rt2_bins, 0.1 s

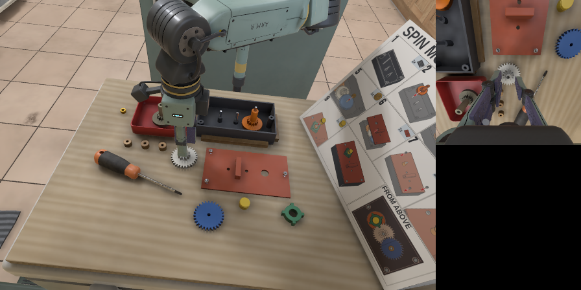R 680 45 75, 0 0 -100, 100 6 0, 26. Base. Camera 1032 135 516, -63 -3 -78, -14 99 7

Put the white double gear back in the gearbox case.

0 128 128 127 128 128 128 199 128 128 128
